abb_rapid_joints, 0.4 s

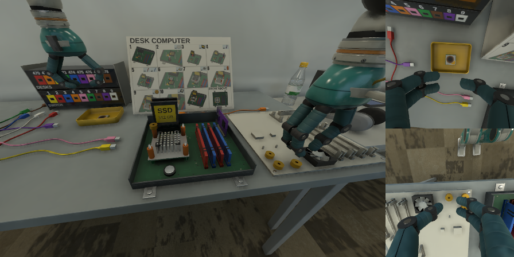R joints 83 82 -84 128 83 -70 -24, 360 -267 67, 1 0 -100, 0 100 0, 24, tips 0 -21 146, 12 20 147, -12 20 147. L joints 91 46 -70 52 -94 84 -62, 647 263 126, 9 1 -100, 6 -100 -1, 33, tips 0 26 130, 12 -24 131, -12 -25 131. Torso joints 467. Base. Head -8 33. Camera 195 -13 235, 83 -12 -54, -14 -99 0
T_ROB_R: MoveAbsJ [82.9,81.9,-84.3,128.4,82.6,-70.4,-23.7], vmax, fine, tool0;
T_ROB_R: g_MoveTo 24.3;
T_ROB_R: Set_thumb [0.0,-21.4,145.7];
T_ROB_R: Set_index [11.5,20.3,146.6];
T_ROB_R: Set_middle [-11.5,19.8,146.7];
T_ROB_L: MoveAbsJ [91.2,46.0,-70.1,51.7,-94.0,84.3,-61.7], vmax, fine, tool0;
T_ROB_L: g_MoveTo 33.4;
T_ROB_L: Set_thumb [0.0,26.0,130.1];
T_ROB_L: Set_index [11.5,-24.5,130.7];
T_ROB_L: Set_middle [-11.5,-24.6,130.9];
Set_torso [466.9];
Set_base [0.0,0.0,0.0];
Set_head [-8.1,32.9];

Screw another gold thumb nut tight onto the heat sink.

T_ROB_R: MoveAbsJ [79.9,80.6,-85.5,127.2,78.9,-68.3,-23.1], vmax, fine, tool0;
T_ROB_R: g_MoveTo 23.7;
T_ROB_R: Set_thumb [0.0,-21.0,146.0];
T_ROB_R: Set_index [11.5,20.2,146.7];
T_ROB_R: Set_middle [-11.5,19.6,146.8];
T_ROB_L: g_MoveTo 33.3;
T_ROB_L: Set_thumb [0.0,26.3,130.1];
T_ROB_L: Set_index [11.5,-24.1,130.8];
T_ROB_L: Set_middle [-11.5,-24.1,130.8];
Set_base [0.0,-0.2,0.0];
